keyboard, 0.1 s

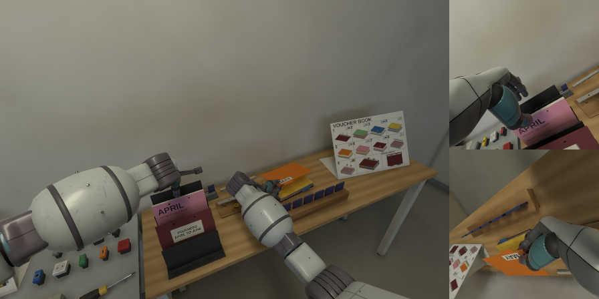R 174 714 745, 69 9 72, 9 97 -21, 0, tips 22 48 153, 34 64 154, 9 65 154. L -242 528 583, -9 98 19, 34 21 -92, 47, tips 21 -24 154, 34 -91 154, 9 -91 155. Base. Camera 822, -6 55 83, 99 10 0

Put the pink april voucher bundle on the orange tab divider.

R> d4 f6 w3 L> x1
